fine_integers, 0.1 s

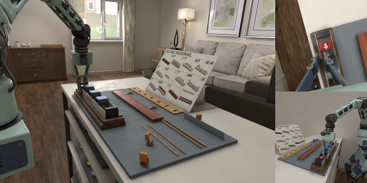R 455 486 89, 3 15 -99, 99 -17 0, 16. Base. Camera 41 -501 371, 60 75 -28, 79 -62 2
45468,48588,8878,-23255,-19617,-1767,1622,0,0,0

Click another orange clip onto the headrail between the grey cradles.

45466,48590,9578,-23256,-19620,-1757,1623,-18,12,1
